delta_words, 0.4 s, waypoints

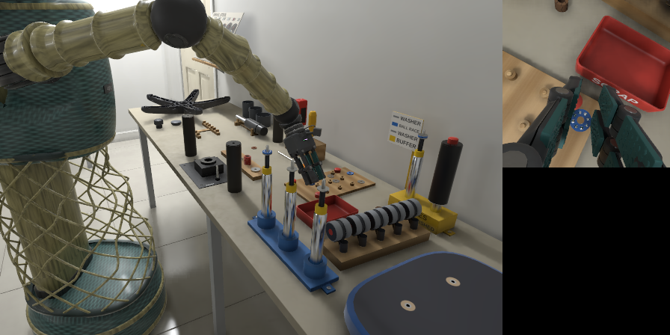R 197 481 982, 38 82 -43, -75 0 -66, 22. Base. Camera 561, 0 42 91, 100 0 0

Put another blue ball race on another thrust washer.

R left 7 up 88 near 120 ccw 5 close 4 B500500500
